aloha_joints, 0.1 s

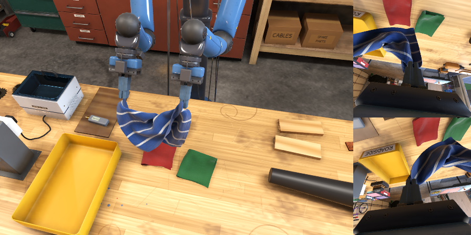R joints -9 25 114 -9 -103 10, 629 -164 1191, 58 -6 -81, 10 100 0, 2. L joints -20 29 106 -8 -99 11, 646 44 1191, 59 -7 -80, 10 100 -1, 2. Torso joints 808. Camera 1181 131 1799, -61 -13 -78, -16 99 -4
[-0.348, 0.508, 1.846, -0.144, -1.726, 0.184, 0.02, -0.156, 0.432, 1.991, -0.156, -1.806, 0.168, 0.02, 0.808]

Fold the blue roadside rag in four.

[-0.381, 0.433, 1.984, -0.178, -1.776, 0.197, 0.00, -0.168, 0.355, 2.130, -0.168, -1.856, 0.164, 0.00, 0.808]
